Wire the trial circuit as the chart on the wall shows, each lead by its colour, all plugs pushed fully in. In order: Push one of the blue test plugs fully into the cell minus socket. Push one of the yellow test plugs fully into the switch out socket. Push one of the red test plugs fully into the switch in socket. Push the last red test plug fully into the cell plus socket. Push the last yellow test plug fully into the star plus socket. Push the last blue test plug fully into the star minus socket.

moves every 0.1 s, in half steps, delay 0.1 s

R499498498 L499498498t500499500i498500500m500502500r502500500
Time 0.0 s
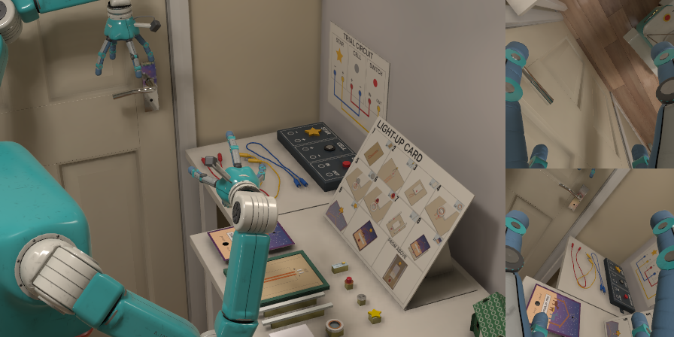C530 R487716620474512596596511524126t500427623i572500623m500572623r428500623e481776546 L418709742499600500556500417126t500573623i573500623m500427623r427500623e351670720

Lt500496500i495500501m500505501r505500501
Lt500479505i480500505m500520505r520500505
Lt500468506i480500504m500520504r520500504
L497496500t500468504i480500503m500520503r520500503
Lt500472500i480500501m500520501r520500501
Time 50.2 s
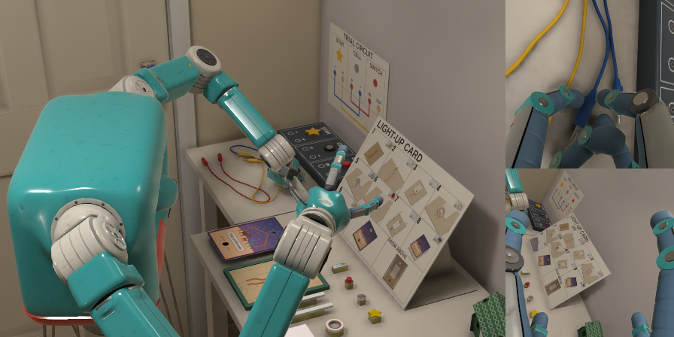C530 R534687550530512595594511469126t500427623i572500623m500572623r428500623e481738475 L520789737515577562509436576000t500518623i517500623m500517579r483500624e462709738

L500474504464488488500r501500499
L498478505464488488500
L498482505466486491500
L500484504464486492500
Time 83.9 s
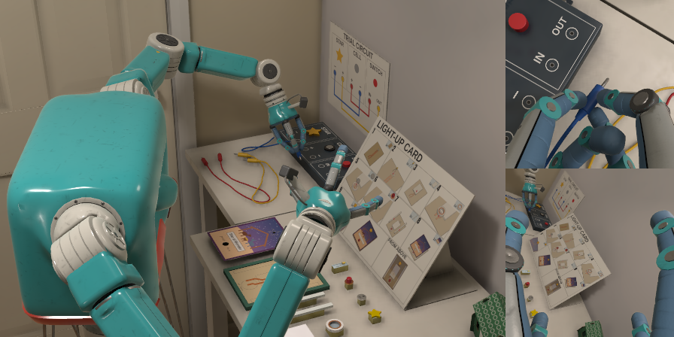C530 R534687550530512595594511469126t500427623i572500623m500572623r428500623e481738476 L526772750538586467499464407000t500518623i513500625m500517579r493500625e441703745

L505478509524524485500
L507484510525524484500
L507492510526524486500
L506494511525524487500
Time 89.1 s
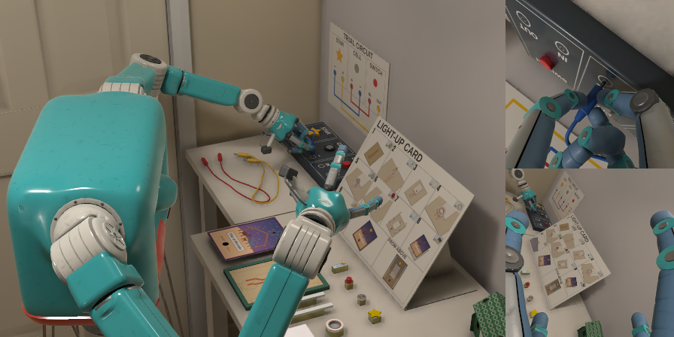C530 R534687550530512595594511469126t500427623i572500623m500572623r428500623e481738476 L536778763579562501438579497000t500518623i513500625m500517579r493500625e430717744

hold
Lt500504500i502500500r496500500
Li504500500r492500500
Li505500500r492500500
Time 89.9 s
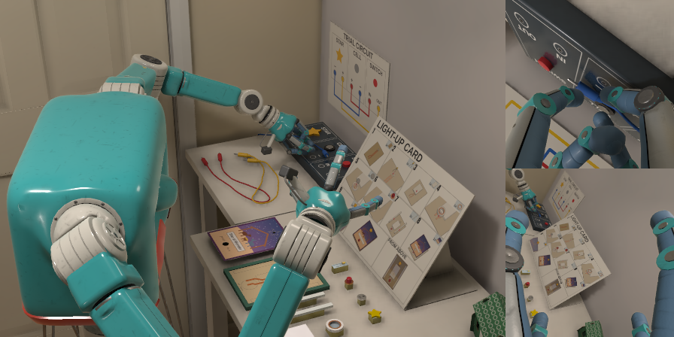C530 R534687550530512595594511469126t500427623i572500623m500572623r428500623e481738476 L536779763579562500438579497000t500522623i516500624m500517579r486500624e430718744

Li500500499
hold
hold
hold
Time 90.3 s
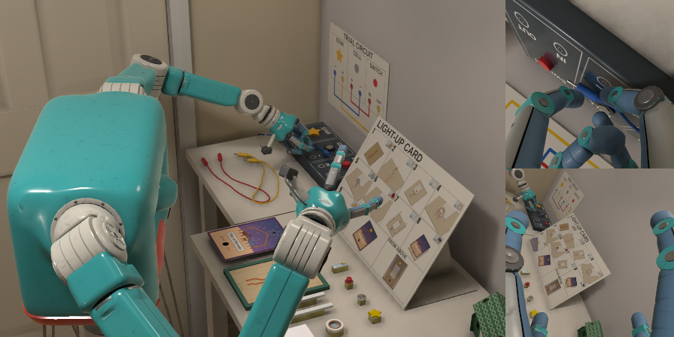C530 R534687550530512595594511469126t500427623i572500623m500572623r428500623e481738475 L536779763579562500438579497000t500522623i516500623m500517579r487500623e430717744

hold
hold
hold
hold
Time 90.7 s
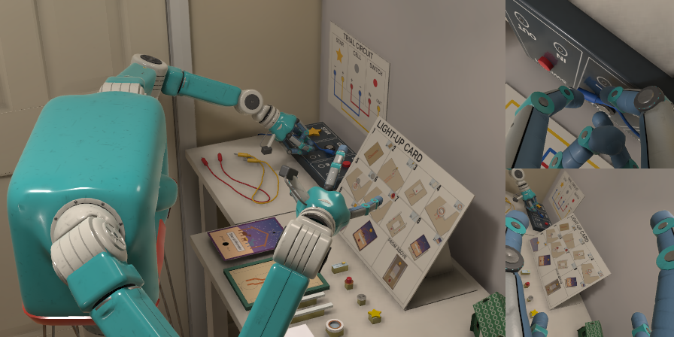C530 R534687550530512595594511469126t500427623i572500623m500572623r428500623e481738475 L536779763579562500438579497000t500522623i516500623m500517579r487500623e430717744

hold
hold
hold
hold
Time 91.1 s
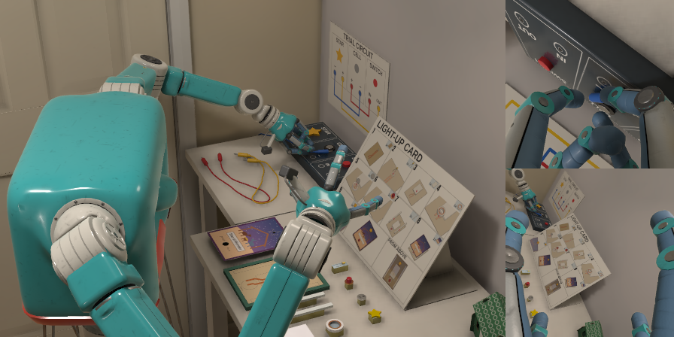C530 R534687550530512595594511469126t500427623i572500623m500572623r428500623e481738475 L536779763579562500438579497000t500522623i516500623m500517579r487500623e430717744

hold
L498488501495494503500
L500480504489490508500
L506480511483484514500
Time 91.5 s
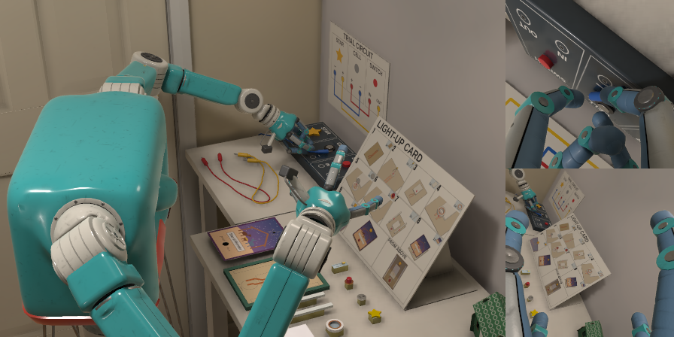C530 R534687550530512595594511469126t500427623i572500623m500572623r428500623e481738475 L536777764577564501436577492000t500522623i516500623m500517579r487500623e431714744

L508490514475478516500e530474502
L506494511465468510500
L500496504456458503500
L496498502444446501500
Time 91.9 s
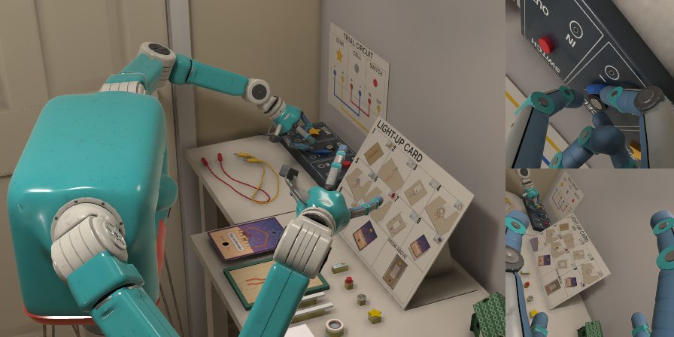C530 R534687550530512595594511469126t500427623i572500623m500572623r428500623e481738476 L537776766572569501437566459000t500522623i516500623m500517579r487500623e435710745

L498496501433436502500
L500498500428430501500
L500498500428428501500
L499498498428428501500
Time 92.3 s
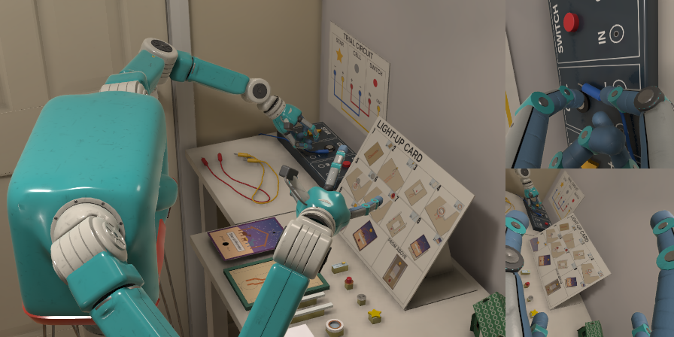C530 R534687550530512595594511469126t500427623i572500623m500572623r428500623e481738476 L537776766572570501471531409000t500522623i516500623m500517579r487500623e437707745

L497496499428430501500
L499498498428430501500e512484501
L500498500428428501500
L500496500428430501500
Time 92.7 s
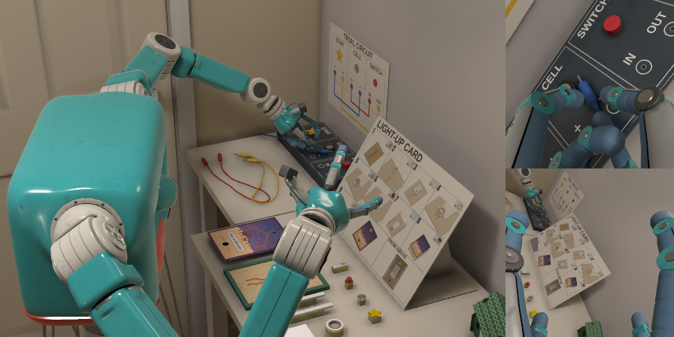C530 R534687550530512595594511469126t500427623i572500623m500572623r428500623e481738475 L537776766572570501522479405000t500522623i516500623m500517579r487500623e439704745

L498496501428430501500
L497498499428430502500
L499496498428430502500
L500496500438440499500
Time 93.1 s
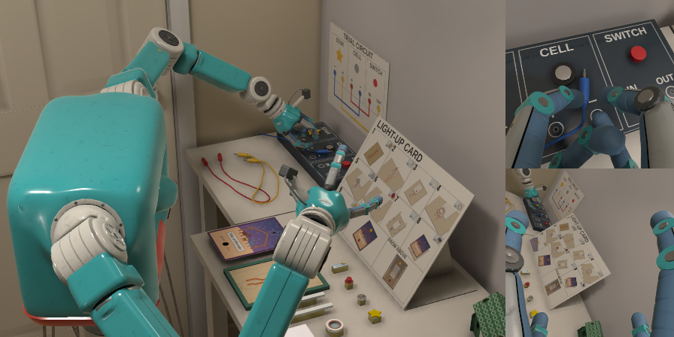C530 R534687550530512595594511469126t500427623i572500623m500572623r428500623e481738475 L537776766571570500561438450000t500522623i516500623m500517579r487500623e441701745

L499498503448450501500
L502504508464462508500
L508508514472472515500
L507510512481480515500
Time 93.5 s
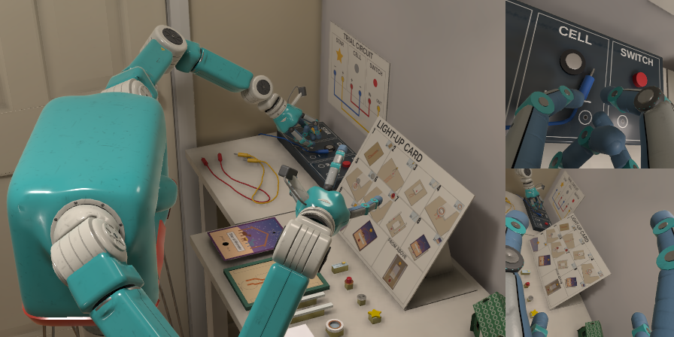C530 R534687550530512595594511469126t500427623i572500623m500572623r428500623e481738475 L538777767568573500573432491000t500522623i516500623m500517579r487500623e444700744

L502508508488486511500
L499502503494492506500
hold
hold
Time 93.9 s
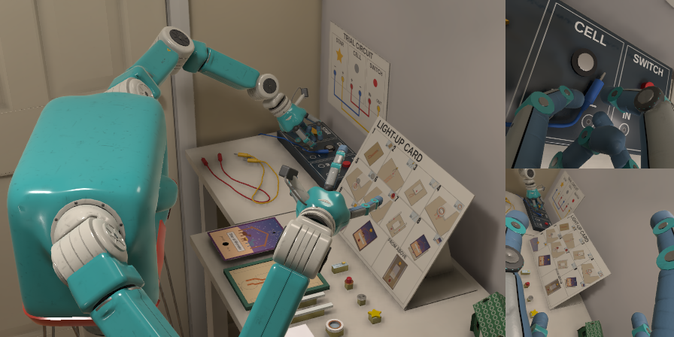C530 R534687550530512595594511469126t500427623i572500623m500572623r428500623e481738475 L538778768564577500577436500000t500522623i516500623m500517579r487500623e447701744

L501504497500498500500
L504510495500496500500
L505516493500494500500
L505520493502492499500
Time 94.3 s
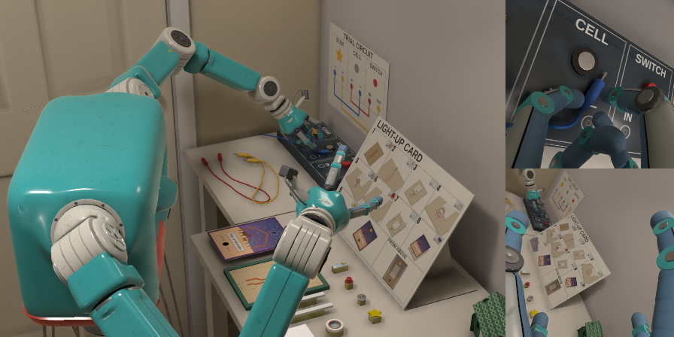C530 R534687550530512595594511469126t500427623i572500623m500572623r428500623e481738475 L539781768564577501577436503000t500522623i516500623m500517579r487500623e448701743

L503520494
L501514497500498500500
L498508501
L498504501
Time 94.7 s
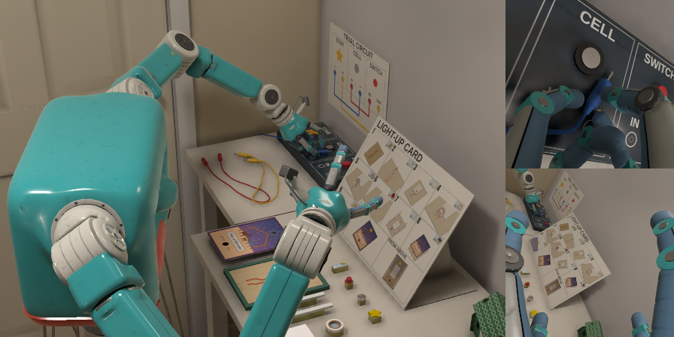C530 R534687550530512595594511469126t500427623i572500623m500572623r428500623e481738475 L540784767564577503577436504000t500522623i516500623m500517579r487500623e449703743

Li501500500
L499502498i502500500
Li503500501r499500500
Li504500501
Li492500500r506500500
Lr508500500
Lr508500499
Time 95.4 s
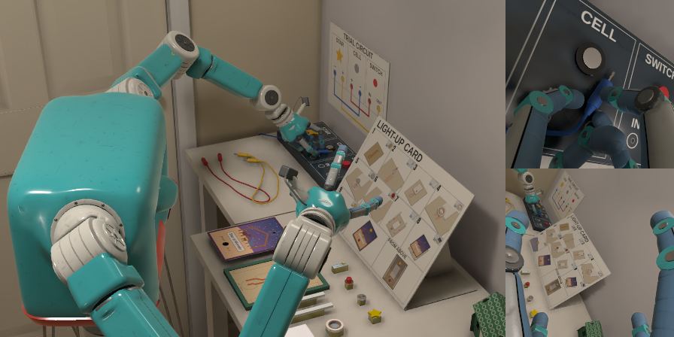C530 R534687550530512595594511469126t500427623i572500623m500572623r428500623e481738475 L540784767564576504576436504000t500522623i514500623m500517579r489500623e449703743

Lr508500499
Li496500499r509500498
hold
Li494500499r507500497
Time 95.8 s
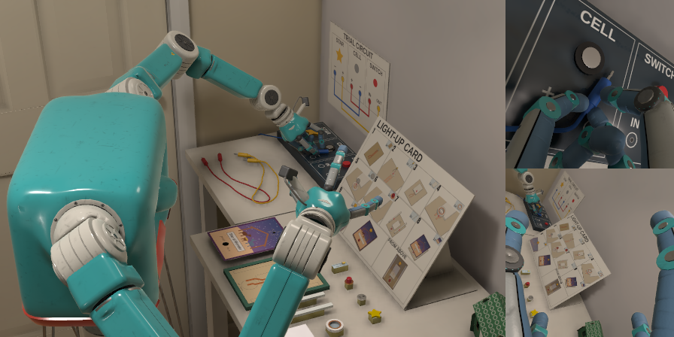C530 R534687550530512595594511469126t500427623i572500623m500572623r428500623e481738475 L540784767564576503576436504000t500522623i511500624m500517579r495500624e449703743

Lr503500497
Lr496500500
Lr492500501
L499504498r492500500
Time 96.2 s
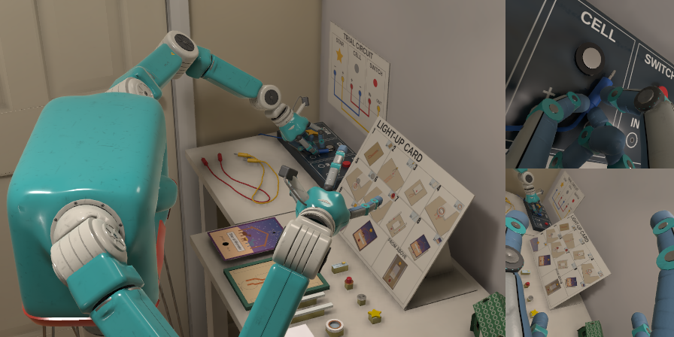C530 R534687550530512595594511469126t500427623i572500623m500572623r428500623e481738475 L540784767564576504576435504000t500522623i509500624m500517579r492500624e449703743

hold
Lr499500499
Lr504500498
Lr509500498
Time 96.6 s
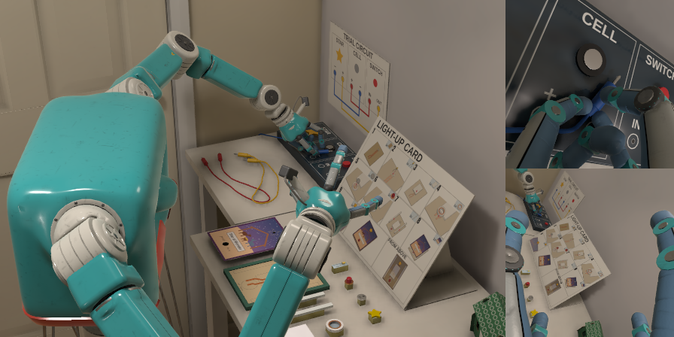C530 R534687550530512595594511469126t500427623i572500623m500572623r428500623e481738475 L540784767564576504576435504000t500522623i506500623m500517579r488500623e449703743

Lr508500499
Lr508500499
L499502498r508500499
L499500498r509500498
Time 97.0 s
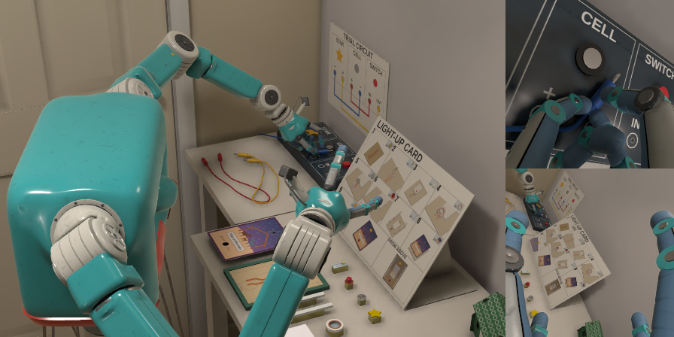C530 R534687550530512595594511469126t500427623i572500623m500572623r428500623e481738475 L540784767564576503576435504000t500522623i508500624m500517579r492500624e449703743

Lr510500496
L500498500r509500495
L498490501r503500497
L499482503r497500499
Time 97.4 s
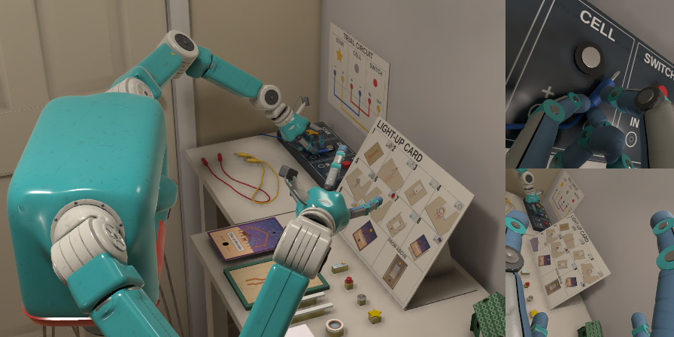C530 R534687550530512595594511469126t500427623i572500623m500572623r428500623e481738475 L540784767564577503577436504000t500522623i509500625m500517579r496500624e449703743

Li495500499r492500501
Lr496500500
Lr499500500
Lr502500500
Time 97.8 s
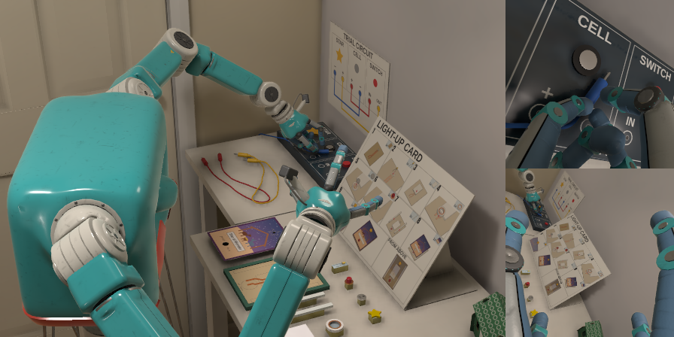C530 R534687550530512595594511469126t500427623i572500623m500572623r428500623e481738475 L540782767564577503577436504000t500522623i504500623m500517579r492500623e449702743

hold
hold
Lt500498500i504500500r495500500
Li508500501r492500500
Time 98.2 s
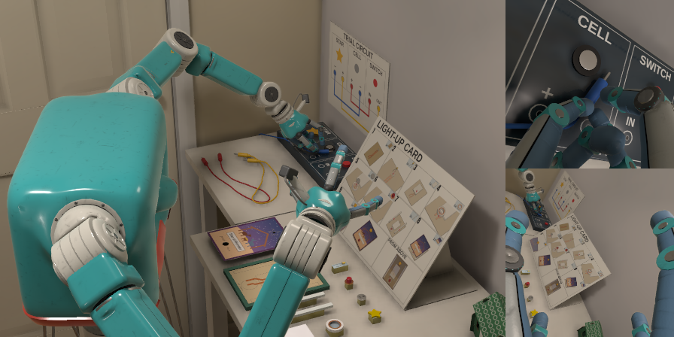C530 R534687550530512595594511469126t500427623i572500623m500572623r428500623e481738475 L540782767564577503577436504000t500522623i504500624m500517579r492500624e449702743

Li508500501r492500500
Li508500500
Li507500500r497500500
Li505500499
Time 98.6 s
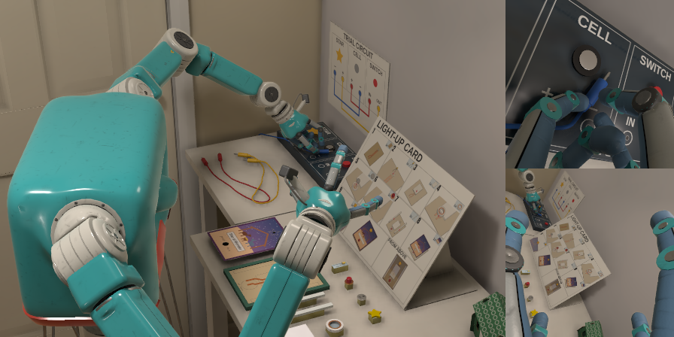C530 R534687550530512595594511469126t500427623i572500623m500572623r428500623e481738475 L540782767564577503577436504000t500520623i513500624m500517579r485500623e449702743

hold
hold
hold
L504500500
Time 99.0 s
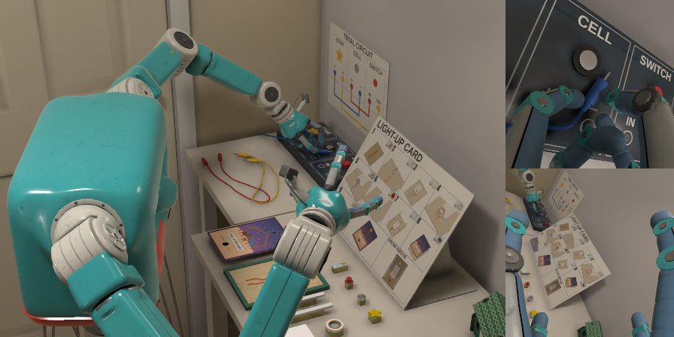C530 R534687550530512595594511469126t500427623i572500623m500572623r428500623e481738475 L540782767564577503577436504000t500520623i516500623m500517579r484500623e449702743

L509502500500502500500
L512504501
L512506501500502500500
L507504501
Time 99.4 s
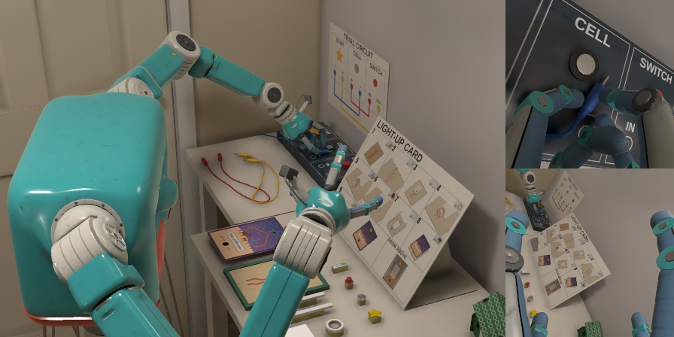C530 R534687550530512595594511469126t500427623i572500623m500572623r428500623e481738475 L542784767564577502577436503000t500520623i517500623m500517579r484500623e451704742

L501504502
hold
hold
hold
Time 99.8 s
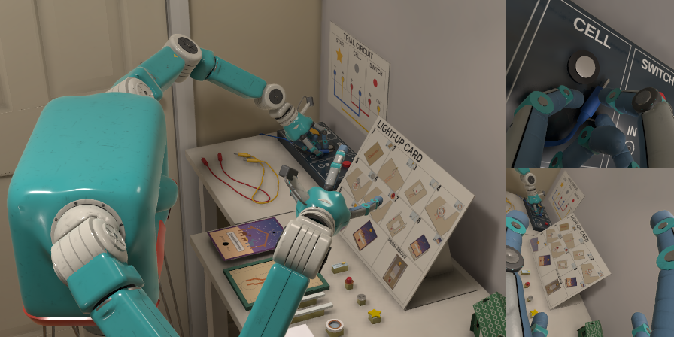C530 R534687550530512595594511469126t500427623i572500623m500572623r428500623e481738475 L542784767564577502577436503000t500520623i516500623m500517579r484500623e451705742

hold
Li501500501
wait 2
L498500501i497500500r503500500
hold
Li498500500
Lr503500500
hold
